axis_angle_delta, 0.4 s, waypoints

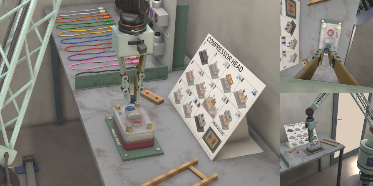R 135 -732 148, 0 -2 -100, 65 76 -2, 19. Base. Camera -590 393 930, 45 -74 -50, -84 -54 3

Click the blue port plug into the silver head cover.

position: 0.2 0.8 -1.7; rotation: 0.98 -0.18 0.01 1.2; gripper: 1.5
base: 0.0 0.0 0.0
